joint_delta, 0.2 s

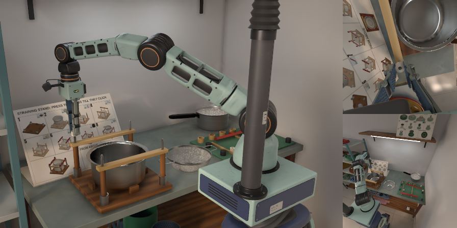R joints -40 55 -19 47 16 80 115, 586 357 1069, 0 0 -100, -100 -3 0, 21. Torso joints 425. Base. Camera -656 798 1551, 77 -55 -32, -58 -82 1

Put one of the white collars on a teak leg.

R496497499516498484500479 B500500500
